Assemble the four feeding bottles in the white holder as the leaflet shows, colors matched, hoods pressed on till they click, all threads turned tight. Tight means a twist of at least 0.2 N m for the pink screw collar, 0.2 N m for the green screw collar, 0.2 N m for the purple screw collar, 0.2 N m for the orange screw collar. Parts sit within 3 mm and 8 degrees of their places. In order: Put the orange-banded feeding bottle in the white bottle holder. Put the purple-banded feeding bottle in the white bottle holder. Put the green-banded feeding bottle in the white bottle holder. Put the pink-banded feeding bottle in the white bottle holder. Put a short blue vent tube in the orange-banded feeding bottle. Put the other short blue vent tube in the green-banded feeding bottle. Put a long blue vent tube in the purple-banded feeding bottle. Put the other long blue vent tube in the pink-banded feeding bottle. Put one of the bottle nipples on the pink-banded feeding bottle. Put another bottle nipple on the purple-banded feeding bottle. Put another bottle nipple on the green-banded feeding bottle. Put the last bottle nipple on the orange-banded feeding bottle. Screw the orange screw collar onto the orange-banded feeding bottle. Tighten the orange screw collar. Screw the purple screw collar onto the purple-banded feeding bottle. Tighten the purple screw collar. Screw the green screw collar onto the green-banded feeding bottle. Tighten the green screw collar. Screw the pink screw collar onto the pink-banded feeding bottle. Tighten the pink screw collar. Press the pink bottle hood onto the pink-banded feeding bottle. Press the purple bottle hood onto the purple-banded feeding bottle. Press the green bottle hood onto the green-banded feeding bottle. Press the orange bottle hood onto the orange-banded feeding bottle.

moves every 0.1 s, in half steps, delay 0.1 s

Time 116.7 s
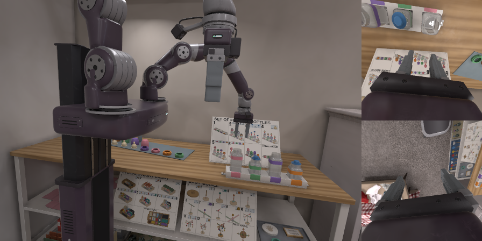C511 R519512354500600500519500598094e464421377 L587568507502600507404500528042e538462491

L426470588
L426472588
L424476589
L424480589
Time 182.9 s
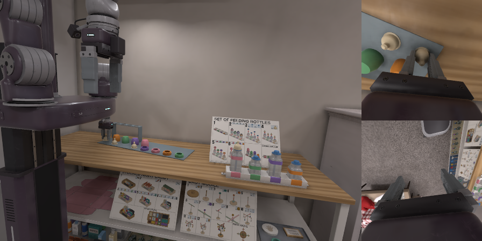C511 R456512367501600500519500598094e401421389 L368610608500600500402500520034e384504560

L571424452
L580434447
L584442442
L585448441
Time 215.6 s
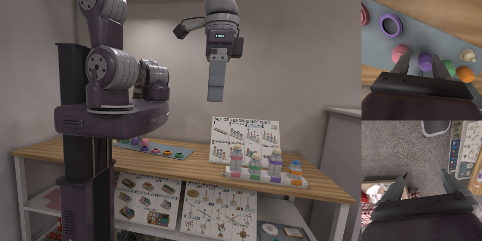C511 R520512353500600500519500598094e464421376 L427602591500600500403500523056e444496545

B455501500
B448501500
B445501500
B446502500
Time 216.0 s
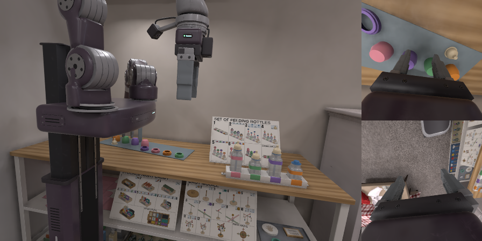C511 R502512357501600500519500598094e447421380 L409602594500600500403500523056e427496548

B452501501
B462501501
B475501500
L507496496 B488500500
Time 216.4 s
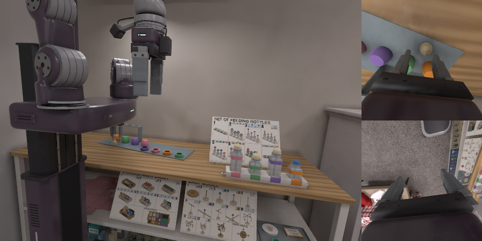C511 R482511362501600500519500598094e428421384 L388602599500600500403500523056e407496552

hold
hold
hold
hold
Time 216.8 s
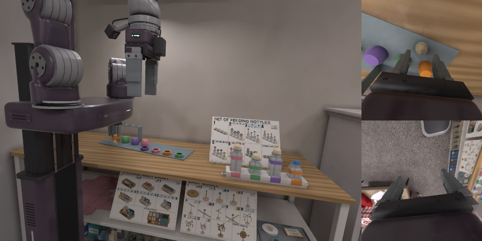C511 R480512362501600500519500598094e425421384 L386602599500600500403500523056e405495553

hold
hold
hold
hold
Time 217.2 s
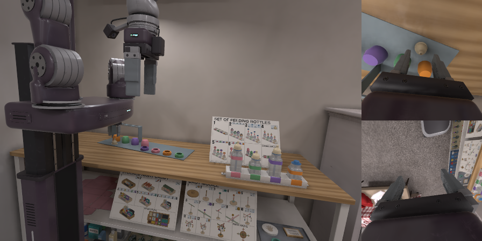C511 R480512362501600500519500598094e425421385 L386602599500600500403500523056e404496553

hold
hold
hold
hold
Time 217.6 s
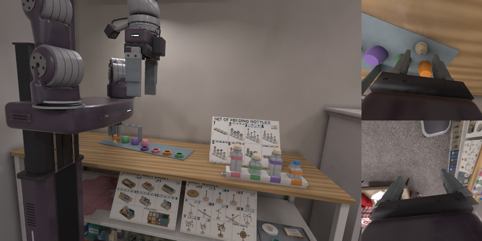C511 R480512362501600500519500598094e425421385 L386602599500600500403500523056e404496553

hold
hold
hold
L503516501
L504532502
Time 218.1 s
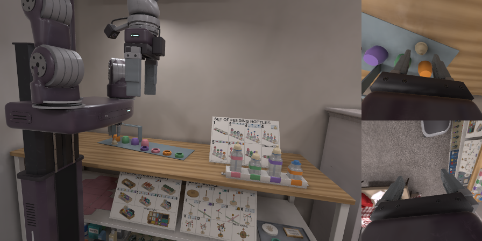C511 R480512362501600500519500598094e425421385 L386602599500600500403500523056e404496553

L504542502
L504540502
L502536499
L502528499
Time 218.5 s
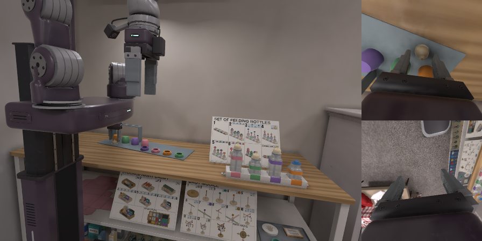C511 R480512362501600500519500598094e425421385 L387611600500600499403500523056e405505553

L501520497
L501514497
hold
L502502499
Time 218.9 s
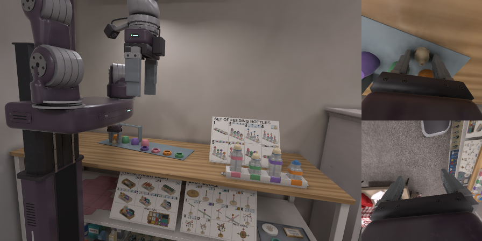C511 R480512362501600500519500598094e425421385 L387616600500600500403500523056e405510553

hold
hold
L501496497500500500475
hold
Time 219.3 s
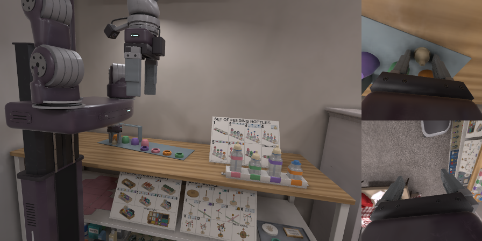C511 R480512362501600500519500598094e425421385 L387616600500600500403500523056e405511553

hold
hold
L502492499
L507468496500500500496
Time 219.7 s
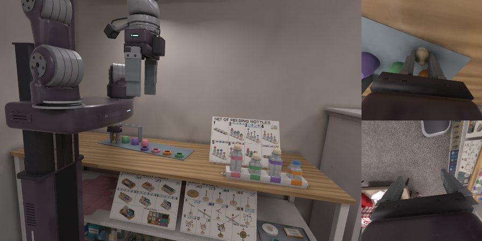C511 R480512362501600500519500598094e425421385 L387616600500600500403500523034e405511553

L515440490
L536424475
L558420461
L575426450
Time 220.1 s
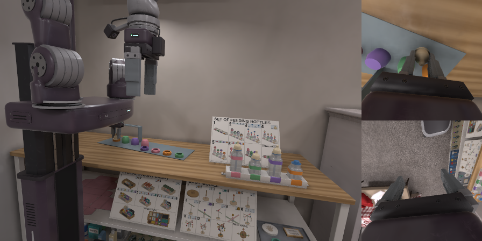C511 R480512362501600500519500598094e425421385 L392604597500600501403499522034e406497553

L582434446499502498500
L587442443
L590448443
L590454443
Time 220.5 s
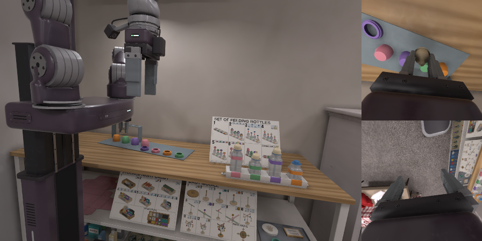C511 R480512362501600500519500598094e425421385 L409591587499600501403499523034e416476550

L590456441
L590458441
L592460439
L592464439
